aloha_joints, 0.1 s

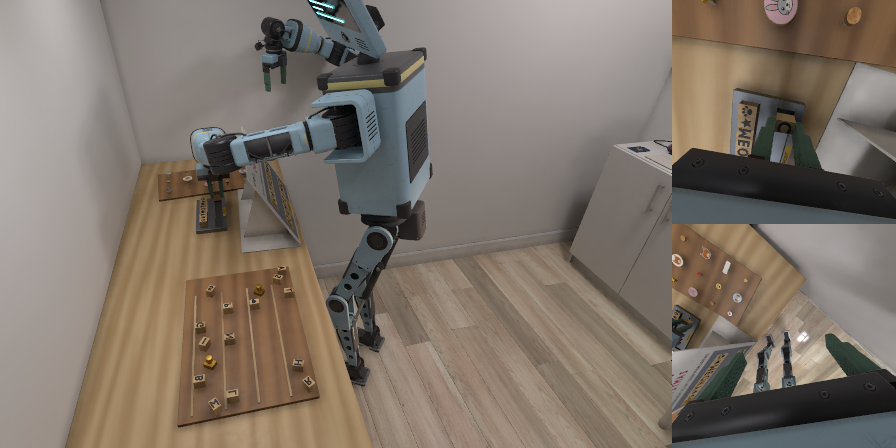R joints 108 34 -72 90 -84 111 -121, 480 -185 357, 0 0 -100, 0 -100 0, 110. L joints 88 34 -95 80 -99 76 -4, 521 213 47, 0 0 -100, -79 -61 0, 24. Torso joints 503. Base. Camera -423 1307 849, 32 -77 -56, -92 -40 2
[1.527, 0.592, -1.655, 1.398, -1.730, 1.329, -0.078, 0.22, 1.884, 0.587, -1.259, 1.576, -1.463, 1.945, -2.118, 1.00, 0.503, 0.000, 0.000, 0.000]

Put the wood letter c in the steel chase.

[1.519, 0.586, -1.656, 1.387, -1.734, 1.322, -0.073, 0.16, 1.884, 0.587, -1.259, 1.576, -1.463, 1.945, -2.117, 1.00, 0.503, 0.000, 0.000, 0.000]
